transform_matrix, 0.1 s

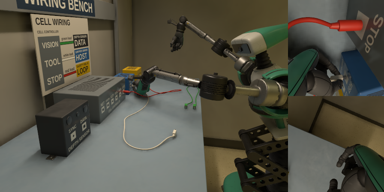R 642 -448 218, 32 67 -67, -1 -71 -71, 16, tips 17 25 107, 17 69 108, 7 44 74, -10 40 66, -21 39 59. L 802 -7 50, 63 -78 -3, 4 -1 100, 0, tips 15 -37 124, 16 -58 125, 7 -45 63, -10 -43 56, -22 -42 51. Base. Camera 471 1158 370, 22 -93 -30, -97 -23 0
right matrix: 0.948 -0.011 0.319 0.642 -0.233 -0.707 0.668 -0.448 0.218 -0.707 -0.672 0.218; gripper: 0.016; thumb: 0.017 0.025 0.107; index: 0.017 0.069 0.108; middle: 0.007 0.044 0.074; ring: -0.010 0.040 0.066; little: -0.021 0.039 0.059
left matrix: 0.776 0.039 0.629 0.802 0.630 -0.007 -0.777 -0.007 -0.026 0.999 -0.030 0.050; gripper: 0.000; thumb: 0.015 -0.037 0.124; index: 0.016 -0.058 0.125; middle: 0.007 -0.045 0.063; ring: -0.010 -0.043 0.056; little: -0.022 -0.042 0.051
base: 0.000 0.000 0.000

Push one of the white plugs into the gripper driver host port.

right gripper: 0.017; thumb: 0.017 0.025 0.106; index: 0.017 0.068 0.108; ring: -0.010 0.040 0.065
left matrix: 0.776 0.038 0.630 0.804 0.630 -0.006 -0.776 -0.007 -0.026 0.999 -0.029 0.051; thumb: 0.017 -0.045 0.122; index: 0.017 -0.050 0.123; ring: -0.011 -0.043 0.056; little: -0.022 -0.042 0.052
